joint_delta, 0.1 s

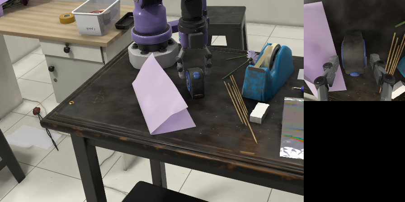R joints -8 6 131 0 43 19, 234 31 60, -1 0 -100, 20 98 0, 53. Camera 1112 -337 572, -82 23 -53, 33 94 -10

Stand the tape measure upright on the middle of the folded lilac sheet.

R499536511502448499499
